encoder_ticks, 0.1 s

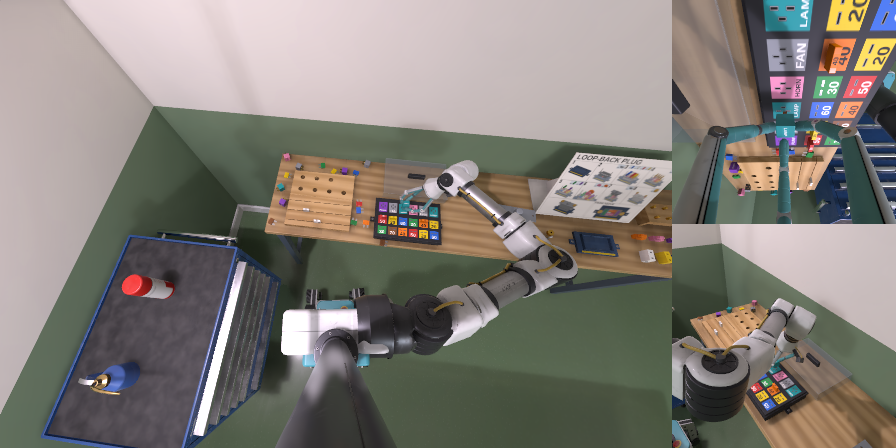R joints 68 73 -79 107 103 -66 -114, 516 -321 85, 5 45 -89, -80 56 23, 26, tips 0 -19 199, 19 13 199, -14 8 198. Torso joints 440. Base. Camera 37 -13 1083, 36 0 -93, -1 -100 -1
2823,2877,1155,3263,3215,1297,748,26,0,-19,199,19,13,199,-14,8,198,440,0,0,2048

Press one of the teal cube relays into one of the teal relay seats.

2822,2877,1154,3264,3212,1298,748,12,0,-16,199,17,9,198,-15,9,199,440,0,0,2048
